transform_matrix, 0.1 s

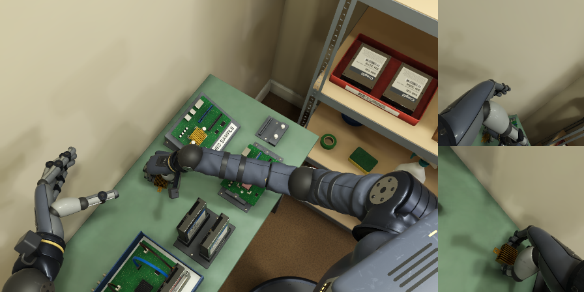R 639 -184 21, 0 0 -100, 97 22 0, 36, tips 15 20 124, 24 71 126, 7 71 125, -10 40 59, -21 39 54. L 592 9 541, -22 -92 -31, -97 24 0, 96, tips 15 12 123, 21 -106 124, 4 -106 125, -13 -107 122, -28 -104 102. Camera 251 147 1251, 21 -38 -90, -88 -48 0
right matrix: -0.224 0.975 -0.002 0.639 0.975 0.224 0.002 -0.184 0.003 -0.001 -1.000 0.021; gripper: 0.036; thumb: 0.015 0.020 0.124; index: 0.024 0.071 0.126; middle: 0.007 0.071 0.125; ring: -0.010 0.040 0.059; little: -0.021 0.039 0.054
left matrix: -0.070 -0.972 -0.225 0.592 -0.306 0.235 -0.923 0.009 0.950 0.004 -0.313 0.541; gripper: 0.096; thumb: 0.015 0.012 0.123; index: 0.021 -0.106 0.124; middle: 0.004 -0.106 0.125; ring: -0.013 -0.107 0.122; little: -0.028 -0.104 0.102

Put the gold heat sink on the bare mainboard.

right matrix: -0.224 0.975 -0.002 0.637 0.975 0.224 0.002 -0.185 0.003 -0.001 -1.000 0.038; gripper: 0.021; thumb: 0.016 0.032 0.122; index: 0.023 0.065 0.124; middle: 0.007 0.065 0.124; ring: -0.010 0.041 0.057; little: -0.021 0.039 0.053
left matrix: -0.070 -0.972 -0.225 0.592 -0.306 0.235 -0.923 0.009 0.950 0.004 -0.314 0.541
